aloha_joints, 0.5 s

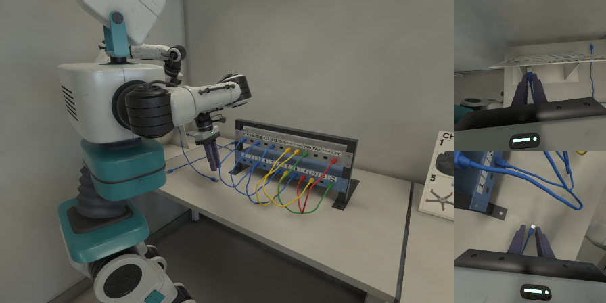R joints 93 -12 -112 74 -89 83 -30, 429 60 68, 11 -23 -97, -90 -43 0, 28. L joints 134 56 -121 117 -76 115 -19, 342 384 300, -17 47 -86, 94 34 0, 13. Torso joints 339. Base. Camera -152 -754 530, 58 73 -36, 78 -62 0
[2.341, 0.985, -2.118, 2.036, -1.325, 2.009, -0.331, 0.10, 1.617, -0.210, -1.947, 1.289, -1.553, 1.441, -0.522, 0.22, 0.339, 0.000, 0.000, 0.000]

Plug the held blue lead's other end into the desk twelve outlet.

[2.341, 0.985, -2.117, 2.036, -1.325, 2.009, -0.331, 0.00, 1.501, -0.295, -2.002, 1.145, -1.570, 1.411, -0.403, 0.20, 0.339, 0.000, 0.000, 0.000]
